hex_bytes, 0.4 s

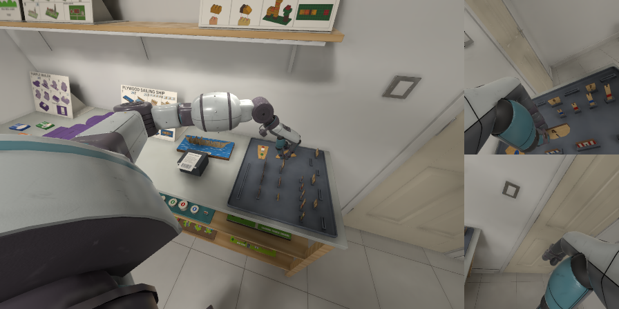R 556 144 93, 0 100 0, 74 0 68, 119, tips 21 -14 152, 30 130 154, 6 130 155. L 242 497 506, 9 100 -3, -99 9 6, 0, tips 21 -47 154, 25 -65 155, 9 -55 81. Base. Head 48 44. Camera 640, 0 69 72, 100 0 0

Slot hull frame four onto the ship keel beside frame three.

8008008008008008000008008008008008008008008008005E2C2A78E80E7F27E4FF8800800800800800800800800800800800800800800
